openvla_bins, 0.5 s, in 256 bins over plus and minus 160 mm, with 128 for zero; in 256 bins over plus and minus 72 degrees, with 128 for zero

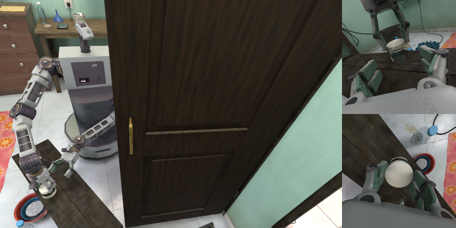R -715 411 1063, -11 76 64, -98 -17 3, 66. L -693 368 1154, -29 75 -59, -96 -26 14, 100. Camera 1562, 12 -76 -64

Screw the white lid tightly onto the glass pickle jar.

125 128 127 128 128 128 118 128 128 128 128 128 128 227
